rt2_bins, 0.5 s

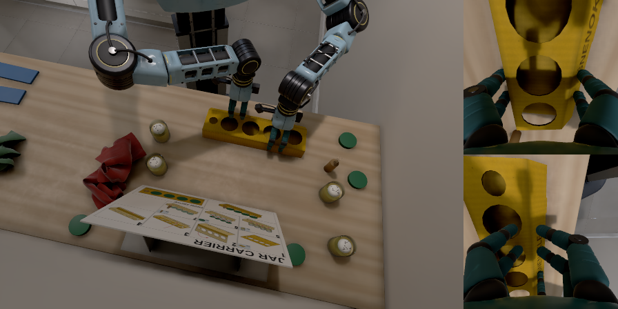R 331 36 923, 0 0 -100, -89 46 0, 25, tips 19 -40 131, 19 1 127, -19 1 127, -19 -37 131. L 449 135 895, 8 -4 -100, -88 47 -9, 96, tips 19 58 130, 19 -54 131, -19 -53 130, -19 61 131. Base. Camera 780 -145 1648, -36 14 -92, 27 96 4

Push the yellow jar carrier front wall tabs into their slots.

0 128 128 128 128 128 128 198 128 128 128 128 128 128 128 128 128 128 128 128 128 128 128 128 128 128 70 127 130 128 128 131 129 128 130 128 128 128 128 128 128 128
